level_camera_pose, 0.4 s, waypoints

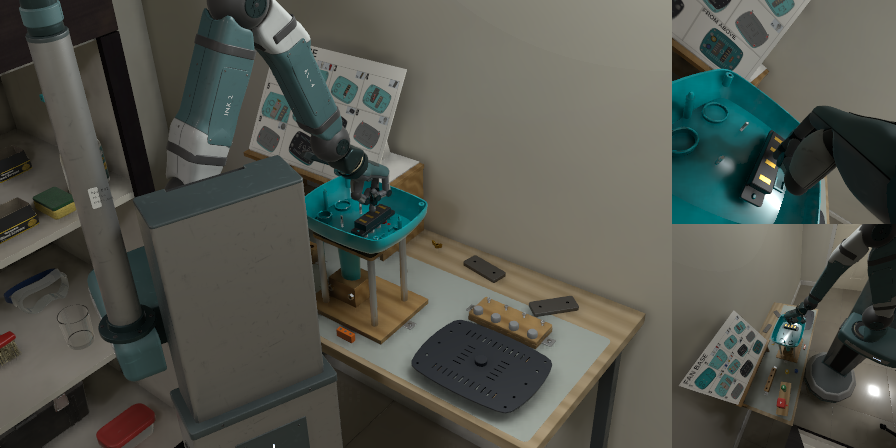R 10 911 1466, 0 100 0, 74 0 67, 0, tips 21 44 80, 18 48 125, 6 44 75. Base. Camera 1194, -4 54 84, 100 7 0
R503728616500600500574500567000t500500500i500500500m500500500 B500500500

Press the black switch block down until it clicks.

R503730617500600500574500567000m500499500
